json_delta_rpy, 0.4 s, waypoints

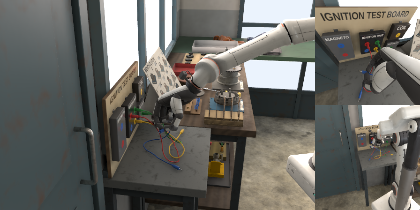R 676 -164 128, 29 39 -87, 57 -80 -17, 0, tips 25 51 155, 26 77 157, 9 64 89, -15 61 80, -31 59 73. Base. Camera 867 906 724, -14 -90 -41, -99 16 -1

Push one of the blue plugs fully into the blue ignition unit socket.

{"arm": {"position": {"x": 24.2, "y": -17.0, "z": -5.1}, "rotation": {"roll": 0.1, "pitch": 4.0, "yaw": -25.5}, "thumb": {"thumb_x": 0.3, "thumb_y": 6.9, "thumb_z": -3.2}, "index": {"index_x": 1.4, "index_y": -6.9, "index_z": -3.2}, "middle": {"middle_x": 0.1, "middle_y": 0.3, "middle_z": 0.5}, "ring": {"ring_x": 0.5, "ring_y": -0.3, "ring_z": 0.0}, "little": {"little_x": 0.6, "little_y": -0.1, "little_z": 0.7}}, "base": {"forward": -0.1, "left": 0.1, "turn_left": 0.0}}
